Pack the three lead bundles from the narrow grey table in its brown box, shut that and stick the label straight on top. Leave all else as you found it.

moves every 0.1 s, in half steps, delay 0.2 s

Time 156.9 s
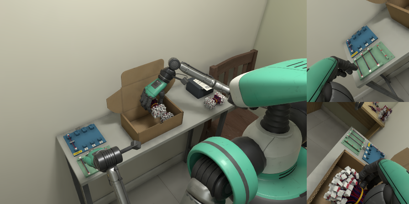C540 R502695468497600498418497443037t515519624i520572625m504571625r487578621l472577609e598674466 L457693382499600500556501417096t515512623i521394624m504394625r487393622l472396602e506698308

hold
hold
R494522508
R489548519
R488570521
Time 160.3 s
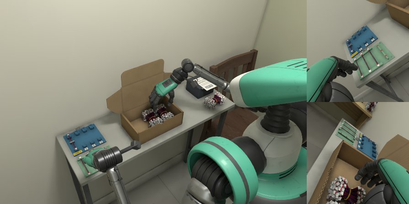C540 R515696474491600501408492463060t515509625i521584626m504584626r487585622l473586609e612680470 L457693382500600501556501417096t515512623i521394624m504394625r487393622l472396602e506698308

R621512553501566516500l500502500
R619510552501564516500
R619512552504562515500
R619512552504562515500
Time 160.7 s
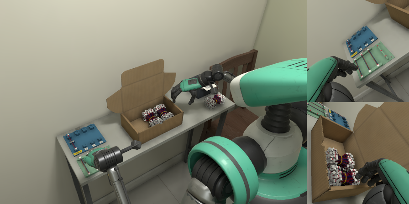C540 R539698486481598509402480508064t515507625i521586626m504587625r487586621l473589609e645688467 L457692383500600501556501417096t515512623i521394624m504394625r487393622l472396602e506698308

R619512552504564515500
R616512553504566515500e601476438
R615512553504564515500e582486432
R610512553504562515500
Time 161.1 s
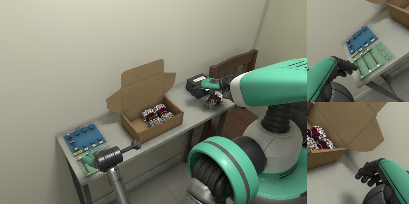C540 R563700497476595522418468548064t515507625i521586626m504587625r487586621l473588609e672685457 L458692383499600501556501417096t515512623i521394624m504394625r487393622l472396602e506698308

R594510545503552512500
R574510536500540509500
R543506522500524504500
hold
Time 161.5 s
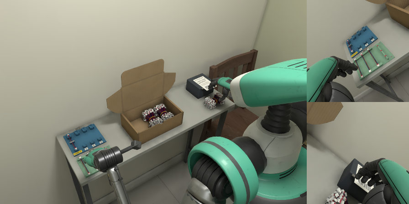C540 R583702507477592533446460574064t515507625i521586626m504587625r487586621l473588609e685684443 L458692382499600501556501417096t515512623i521394624m504394625r487393622l472396602e506698308

hold
hold
R502502501
hold
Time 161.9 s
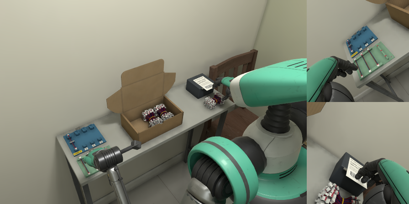C540 R587703509478591535452459577064t515507625i521586626m504587625r487586621l473588609e686687439 L457692383499600501556501417096t515512623i521394624m504394625r487393622l472396602e506698308

R500514504t500504500i500496500m500496500r500496500l500497500
R496536509500496500500
R492556512500494500500t500500499i499500500m500500501
R491566516500492500500t500504500i500498500m500499500
R492562514500494500500t500501500i500499500m500499500
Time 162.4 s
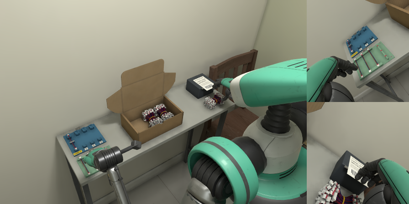C540 R587704510478591535452459578061t515509625i521584626m504585625r487585622l473586610e686688439 L457692382499600501556501417096t515512623i521394624m504394625r487393622l472396602e506698308

R493550510t500504500i500498500l500499500
R495532506t499500500m500499500
R498516504
Rt500499500
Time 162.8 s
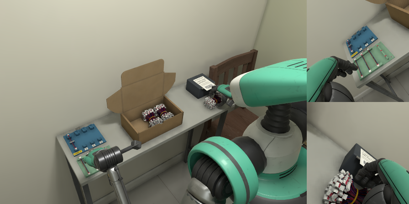C540 R585718512477591533448459575056t515512625i521582626m504583625r487583621l473585609e684691437 L457692383499600500556501417096t515512623i521394624m504394625r487393622l472396602e506698308

hold
Rt500505500i500494500m500494500r501500500l499496500
Rt500511500i500489500m500489500l499490500
Rt500512500i500488500m500488500l500490500
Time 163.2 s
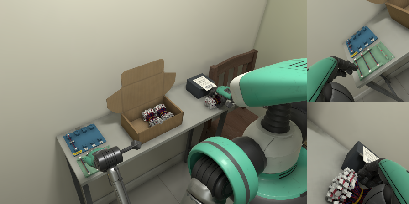C540 R585720513477591533448459575056t515511624i521582626m504583625r487583622l473584609e683692437 L457692383499600500556501417096t515512623i521394624m504394625r487393622l472396602e506698308

Rt500511500i500502500m500489500l500503500
Rt500504499i500498499m500502499r499499500l500501500
Rt500508498i500494498m500503499l500501500
Ri500491498l500501500
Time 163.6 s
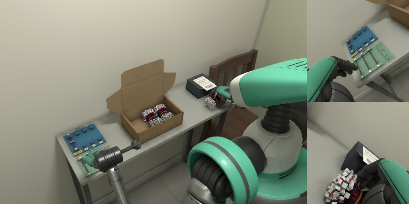C540 R585720513477591533448459575041t515517625i521575626m504571626r488583621l472577609e683692437 L457692382499600501556501417096t515512623i521394624m504394625r487393622l472396602e506698308

Rt501508498r500499500l500501500
Rt501510498r500498500
Rt501511499m500499500
Ri500493500
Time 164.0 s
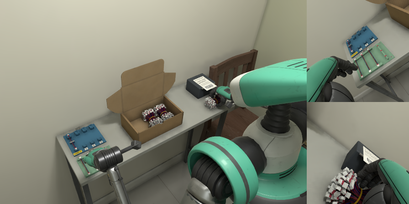C540 R585720513477591533448459575039t515519624i521574625m504573625r487582622l473581610e683692437 L457692383499600500556501417096t515512623i521394624m504394625r487393622l472396602e506698308

Rt500513498i500491499m500497500r500498500
Ri500490499
R502484496t499509498i500493499m500498500
R505458489500498500500m500499500
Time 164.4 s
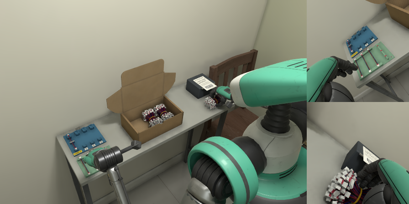C540 R585720513477591533448459575038t516520624i521574625m504572625r487581622l473581609e683692437 L457692383499600500556501417096t515512623i521394624m504394625r487393622l472396602e506698308

R490436478501488498500l500501500e521456527
R462430463500470496500t500511498
R427436453499452493500t501512498i500493499
R405448448497442492500t501514498i500492499m500498500
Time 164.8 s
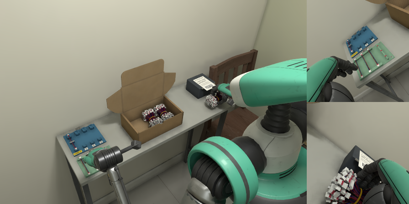C540 R585713511476591533446459573038t515519624i521573625m504572625r487581622l473581609e685688439 L458692383499600500556501417096t515512623i521394624m504394625r487393622l472396602e506698308

R393458446497438492500t501514497m500498499
R389464445496438494500r500498500e424518564
R385466443498440495500i500491498
R382468441498442495500
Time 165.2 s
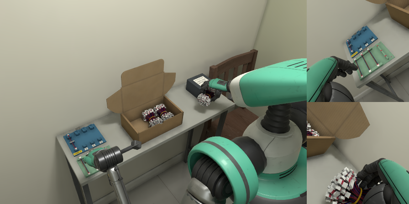C540 R570703502472593524424463553038t515520624i521573626m504571625r487581622l473582609e681678454 L457692382499600500556501417096t515512623i521394624m504394625r487393622l472396602e506698308

R380472440498442495500
R378476440498444495500
R378480440500446496500
R378484440500450496500
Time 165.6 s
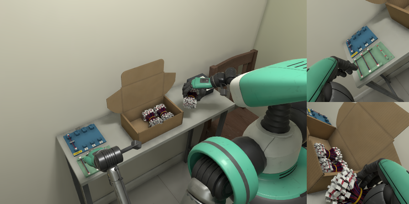C540 R544697488470595508406469514037t515520624i521573625m504571625r487581622l473582609e659685465 L458692383499600500556501417096t515512623i521394624m504394625r487393622l472396602e506698308

R378488440497452497500
R378492440497452497500
R378496440500454496500
R381502439500456496500
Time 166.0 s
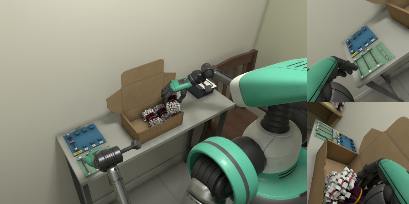C540 R519694476473596497406472480037t515520624i521573625m504571625r487581622l473582609e631685470 L457692383499600500556501417096t515512623i521394624m504394625r487393622l472396602e506698308

R393504444499462497500
R413504454499470497500
R444502470500480500500
R474502484
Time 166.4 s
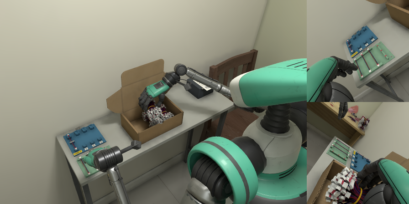C540 R496694464479597488416475452037t515520624i521573625m504571625r487581622l473582609e603679467 L457693383499600500556501417096t515512623i521394624m504394625r487393622l472396602e506698308

hold
hold
hold
R491522509
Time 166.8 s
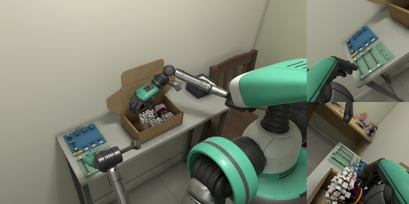C540 R489695460480597486420476445037t515520624i521573625m504571625r487581622l473582609e594675463 L457693382499600500556501417096t515512623i521394624m504394625r487393622l472396602e506698308

R485546517
R485570519t499513498i500492499
R487576518
R492578512
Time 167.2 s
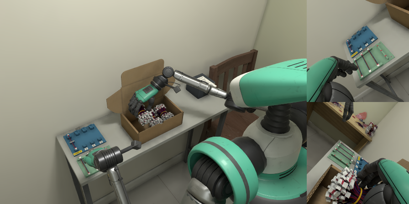C540 R487699461480597486420476445037t515520624i521573625m504571625r487581622l473582609e593676462 L457692382499600501556501417096t515512623i521394624m504394625r487393622l472396602e506698308

R497568507
R503552503
R506538505t500510498i500494499
R505520504t500504500i500498500m500499500r500499500
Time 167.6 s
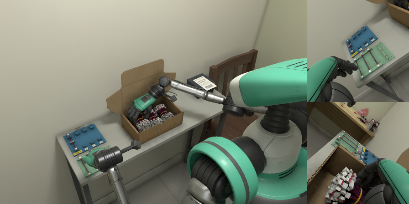C540 R485715464480597486420475445037t514520624i521573626m504571625r487581622l473582609e591679458 L457692383499600500556501417096t515512623i521394624m504394625r487393622l472396602e506698308

Rt500499500i500501500m500501500r500501500
Rt500498500i500502500m500502500r500502500l500502500
Rt500498500i500503500m500503500r500503500l500503500
Rt500498500i500503500m500503500r500503500l500503500
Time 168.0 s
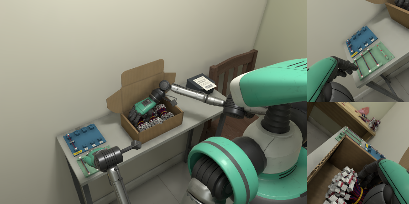C540 R486720465479597486420475445038t515519624i521573626m504571625r487581622l473582609e591681458 L458692383499600501556501417096t515512623i521394624m504394625r487393622l472396602e506698308

Rt500494500i500507500m500506500r500505500l501502500
Rt500495500i500505500r500503500l500501500
Rm500504501r500501500l500501500
Rm500502501r500497500l499500500
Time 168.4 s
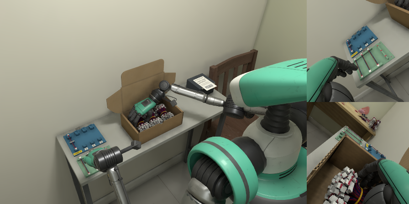C540 R486720465480597486420475445043t514517624i521576626m504575625r487584622l473586609e591681458 L457692382499600500556501417096t515512623i521394624m504394625r487393622l472396602e506698308

Rr500496500l500498500
Rt501500500m500501500r500495500l500497500
Rl500497500
hold
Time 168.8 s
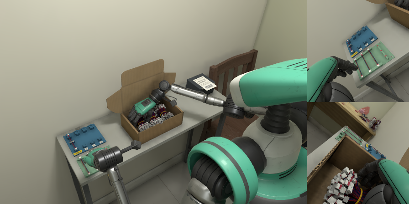C540 R486720465480597486420476445052t514512624i521580626m504580626r487584622l473586609e591681458 L457692383499600500556501417096t515512623i521394624m504394625r487393622l472396602e506698308

hold
R501470498 L502488525502500501500t500495501i500505501m500506500r500506500l500504502
R504436495e507480519 L504476553504500502500t500489501i500511501m500511500r500511500l500508504
R507406490t500501500e512474526 L503460585506500505500t500489501i500512501m500512500r500512500l500508504
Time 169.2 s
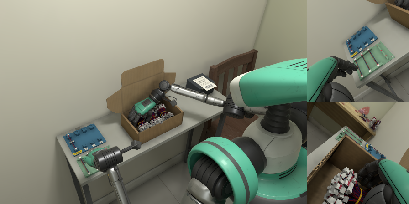C540 R486720465480597486420476445053t515512624i521580626m504580625r487581622l473583609e591681458 L457692383499600501556501417096t515512623i521395624m504394625r487393622l472396602e506698308

R517400486498502499500t500503500i500497500m500497500r500497500l500498500 L501452604510500507500t500488500i500512500m500512500r500512500
R539414492492518503500t500505500i500495500m500495500r500495500l500493500 L498446614512500508500t500496501i500501500m500501500r500506500l501505502
R564434505485538509500t500505500i500495500m500495500r500495500l500496500 L498442616516500509500t500484500i500507500m500504500r500506500l501506503
R583466525477556511500t500505500i500495500m500495500r500495500l500496500 L497440617517500512500t500496500i500503500m500504500r500503500
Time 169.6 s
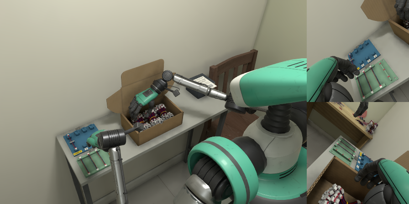C540 R488702462479597486419475446050t515514624i521579626m504579625r487579622l473582609e594677462 L458684401496600505556506417074t515498624i521410626m504409625r488408622l472404607e494691313

R592488540474566514500t500504500i500495500m500495500r500495500l500496500 L497438617520500514500t500490500i500505500m500504500
R592500549471570515500t500504500 L499440616522500514500t500504500i500500499e457470579
R590502548470572517500t500502500m500499500 L503442618526500516500m500501500e475500598
R587502546470570517500t500507499i500496499m500498499 L511446620527500517500t500505499i500499500
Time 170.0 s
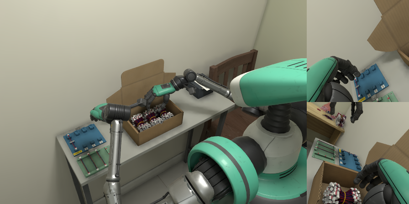C540 R502695467467593483409464480039t515519624i521573626m504573625r487574622l473576609e617687467 L457674421490598514555517419063t515490625i521413626m504412625r488412622l473411609e479677324

R581502544473570516500t500501500i500499500m500499500 L522450620527500517500
R574508541471570515500i500501500 L536456618529500518500
R567510537473570516500m500501500 L549462615532500521500
R554514531476562513500 L564472611532500521500
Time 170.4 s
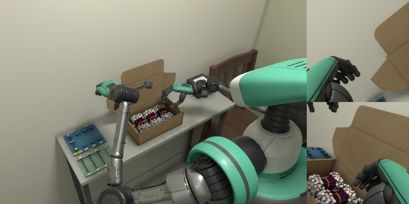C540 R521695478446583488420454539031t515524624i521570625m504571625r487572622l473574609e642697461 L458662449478592532552539424066t515494624i521412625m504412625r488412622l473412609e475678344

R540512523480550511500 L574480607532500521500
R520510514489530506500 L586490599530502520500
L592496588528502520500
R499502502 L580500570524500515500
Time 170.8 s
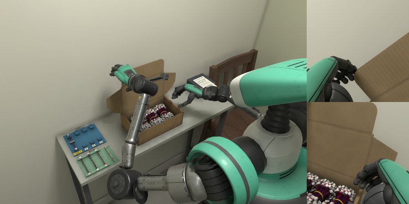C540 R530697483436577497445456571034t515522624i521571625m504572625r487572622l473574609e650706447 L469657469466581548547558433066t515494624i521412625m504412625r488412622l473412609e480683362

L563500551517500510500e532516541
R500500500 L536500527510500507500e515506520
hold
hold
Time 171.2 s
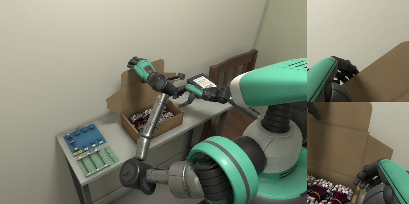C540 R531697484435576499449457574034t515522624i521571625m504572625r487572622l473574609e649708445 L485656485458568560539574444066t515494624i521412625m504412625r488412622l473412609e488688374

hold
R500506500 L500510496510500507500
R501512498 L501518494522500514500
R501516498 L503526493527500517500
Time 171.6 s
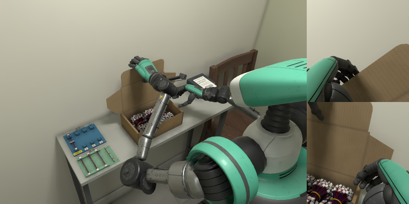C540 R531697484436576499449457574034t515522624i521571625m504572625r487572622l473574609e649708445 L486656485457567561538574445066t515494624i521412625m504412625r488412622l473412609e488688375

R501512498 L504524491527500517500
R500508500 L508522486530500520500l499498499
L511522481536500523500t500501500i500499500m500499500r500499500l499499500
Rt499499500 L514522478541500525500e525540454
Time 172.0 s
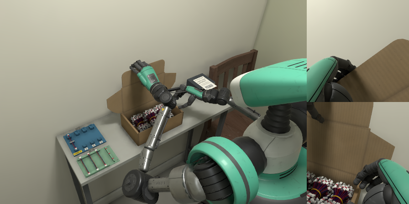C540 R531700484435576499449457574033t516523624i521571625m504572625r487572622l473574609e650708444 L486659484450548572527588461066t515494624i521412625m504412625r488412622l474409608e490694368

Rt498498500 L512522479543500526500t500502500i500498500m500498500r500498500l498501500e524534463
L510522483542500528500t500502500i500498500m500498500r500498500e521524474
L509526484541500525500t500502500m500498500r500498500e513514486
Rt498497501 L511528485531502519500t500504500i500498500m500497500r500497500l498502501
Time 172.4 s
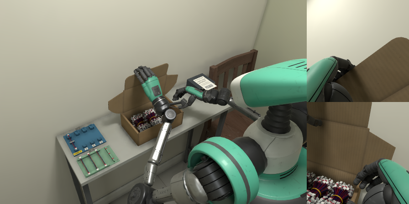C540 R531700484435576499449457574032t516524624i521571625m504572625r487572622l473574609e650708444 L489661480444516581508599487069t515495624i521410625m504411625r488411622l473405607e495702359

Rt498497501 L512530483519502511500m500498500r500498500
Rt497496501 L512536483t500505500i500499500m500497500r500497500l498502501
L510544483t500504500l499504502
L509554484498500495500i500502501m500497500r500497500l499505502
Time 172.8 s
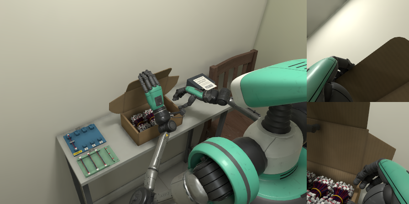C540 R531700484435576499449457574032t516524624i521571625m504572625r487572622l473574609e650708444 L492663475444493582495600505077t515498624i521404625m504408625r488408622l472402606e496703356

Rt497495500 L508562488493500492500r500498500
L504560491490500489500t500501500i500504502m500497500r500497500
Rt498495500 L504554491486500487500i500504502r500498500
Rt497495500 L503550495485498489500
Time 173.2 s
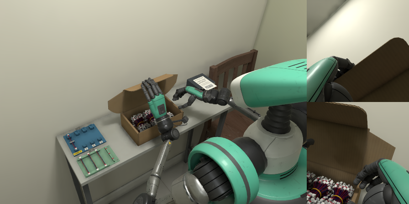C540 R531700484435576499449457574033t515524624i521571625m504572625r487572622l473574609e650709444 L495672472444496582497600502083t515502624i521402625m504405625r487405622l471402606e497705352

L499544497487498490500l500503501
Rt497495501 L492540507485500489500l500503501
Rt497495501 L486534516483500488500i500504500
L479530526482500487500m500503500r500501500l501498499
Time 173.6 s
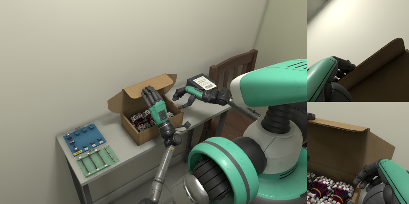C540 R531700484435576499449457574033t515523624i521571625m504572625r487572622l473574609e650708444 L496682470443508582504600493085t515502624i521402626m504402625r487402622l471406607e499707348

L478526529483500488500l501496499
Rt497494501 L484518521489500491500i500506500
Lm500504500
Li500506501
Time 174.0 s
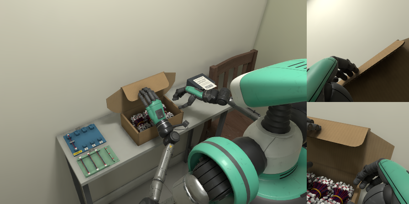C540 R531700484435576499449457574033t515523624i521571625m504572625r487572622l473574609e650708444 L493687475445520581511598483085t515502624i521402625m504402625r487403622l472403606e500707349

L497504503
L497502501m500504500
Rt496494500 L509490484502498501500m500504501
L520472465505498503500m500504501
Rt496494500 L527448455505500504500
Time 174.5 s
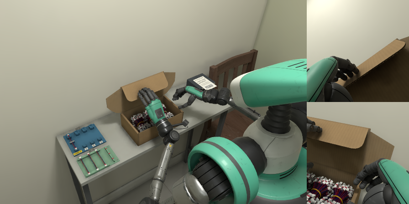C540 R531700484435576499449457574033t515523625i521571625m504572625r487572622l473574609e650708444 L493687475445521581512598482083t515502624i521404625m504404625r487403622l472403606e501708349

R500502500t496491500i500503500m500503500r500503500l500503500 L524434452504500500500t500496500i500501500m500501500r500503500e490492473
R503486503497502501500t496484499i500508500m500508500r500509500l500508500 L510450450507502485500t500493501i500498500m500499500r500505500l500505502
R506468511495504506500t496476499i500513500m500513501r500512500l500514500 L490482445512508470500t500494500r500505500l500507503
R516460532489512519500t499479498i500513500m500513500r500513500l500510500 L462520449515514452500t500499501i500499500r500505500l500505502
